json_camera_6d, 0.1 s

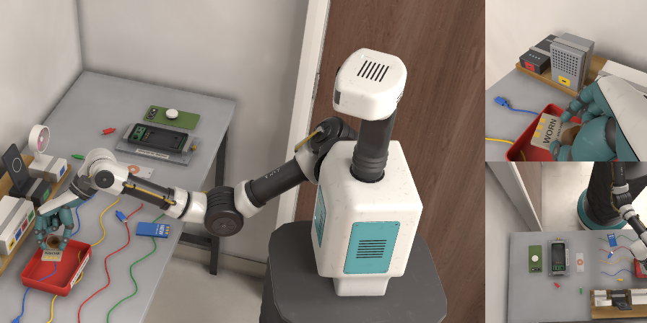R -452 198 1671, -6 99 12, -100 -6 -4, 16, tips 15 26 124, 16 67 125, 6 45 63, -10 43 56, -22 42 51. Base. Camera 2230, 7 -75 -65
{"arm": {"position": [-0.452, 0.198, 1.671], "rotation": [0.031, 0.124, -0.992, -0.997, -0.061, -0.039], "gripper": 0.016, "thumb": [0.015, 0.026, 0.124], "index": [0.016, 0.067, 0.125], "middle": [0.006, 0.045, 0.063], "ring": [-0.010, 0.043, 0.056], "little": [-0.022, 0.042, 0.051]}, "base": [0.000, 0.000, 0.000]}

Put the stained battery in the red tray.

{"arm": {"position": [-0.452, 0.214, 1.686], "rotation": [0.034, 0.124, -0.992, -0.998, -0.057, -0.041], "gripper": 0.001, "thumb": [0.016, 0.035, 0.122], "index": [0.017, 0.058, 0.123], "middle": [0.006, 0.045, 0.063], "ring": [-0.010, 0.043, 0.056], "little": [-0.021, 0.041, 0.051]}, "base": [0.000, 0.000, 0.000]}
